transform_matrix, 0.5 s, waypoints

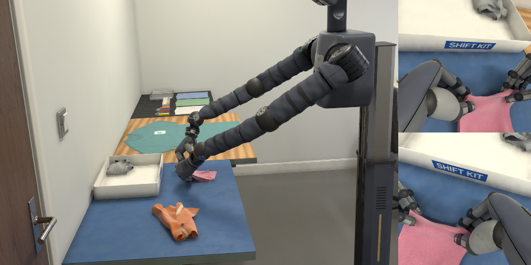R 647 -215 40, -29 49 -82, 95 3 -32, 0, tips 16 36 125, 22 51 126, 3 50 126, -13 47 122, -28 49 109. L 645 -117 44, -18 -77 -61, -95 -3 32, 0, tips 15 -35 126, 20 -51 126, 4 -49 127, -12 -47 121, -27 -49 109. Base. Camera 556 1844 748, 2 -97 -26, -100 0 -6
right matrix: 0.134 0.947 -0.291 0.647 0.871 0.028 0.491 -0.215 0.473 -0.319 -0.821 0.040; gripper: 0.000; thumb: 0.016 0.036 0.125; index: 0.022 0.051 0.126; middle: 0.003 0.050 0.126; ring: -0.013 0.047 0.122; little: -0.028 0.049 0.109
left matrix: 0.261 -0.948 -0.181 0.645 -0.634 -0.027 -0.773 -0.117 0.728 0.316 -0.608 0.044; gripper: 0.000; thumb: 0.015 -0.035 0.126; index: 0.020 -0.051 0.126; middle: 0.004 -0.049 0.127; ring: -0.012 -0.047 0.121; little: -0.027 -0.049 0.109
base: 0.000 0.000 0.000

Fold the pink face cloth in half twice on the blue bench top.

right matrix: 0.134 0.948 -0.288 0.655 0.873 0.025 0.488 -0.215 0.470 -0.317 -0.824 0.038; thumb: 0.017 0.055 0.118; index: 0.020 0.040 0.121; middle: 0.004 0.044 0.123; little: -0.028 0.050 0.109
left matrix: 0.260 -0.949 -0.179 0.649 -0.638 -0.030 -0.769 -0.117 0.725 0.314 -0.614 0.041; thumb: 0.017 -0.058 0.118; index: 0.019 -0.038 0.121; middle: 0.005 -0.042 0.123; little: -0.028 -0.050 0.109
base: 0.000 0.000 0.001
